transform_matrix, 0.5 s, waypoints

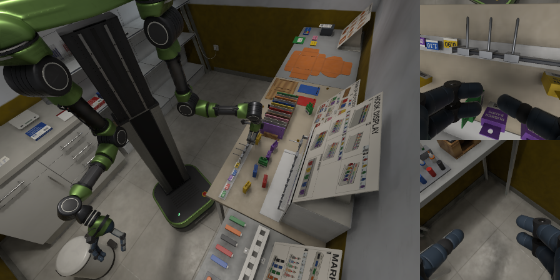R 430 -399 195, 60 -22 -77, -34 -94 1, 64, tips 0 -41 145, 12 40 146, -12 40 146. L 377 437 115, 14 -28 -95, -35 89 -31, 15, tips 0 16 129, 12 -16 131, -12 -16 130. Base. Camera 829 -101 996, -55 32 -77, 61 78 -12
right matrix: 0.725 -0.340 0.600 0.430 -0.258 -0.941 -0.221 -0.399 0.639 0.005 -0.769 0.195; gripper: 0.064; thumb: 0.000 -0.041 0.145; index: 0.012 0.040 0.146; middle: -0.012 0.040 0.146
left matrix: -0.927 -0.348 0.142 0.377 -0.375 0.885 -0.275 0.437 -0.030 -0.308 -0.951 0.115; gripper: 0.015; thumb: 0.000 0.016 0.129; index: 0.012 -0.016 0.131; middle: -0.012 -0.016 0.130
base: 0.000 0.000 0.000

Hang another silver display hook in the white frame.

right matrix: 0.725 -0.340 0.600 0.430 -0.258 -0.941 -0.220 -0.399 0.639 0.005 -0.769 0.195
left matrix: -0.926 -0.342 0.159 0.311 -0.375 0.877 -0.302 0.422 -0.036 -0.339 -0.940 0.063; gripper: 0.016; thumb: 0.000 0.017 0.129
